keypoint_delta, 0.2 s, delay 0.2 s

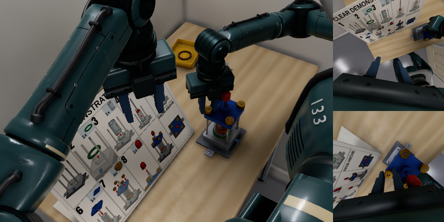R 71 645 558, -1 100 1, 97 0 23, 22. L -65 407 353, 0 100 1, 94 0 34, 44. Base. Camera 794, -5 76 65, 100 6 0

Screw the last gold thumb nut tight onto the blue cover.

R502501502524500518477500476 L501499500 B500500500
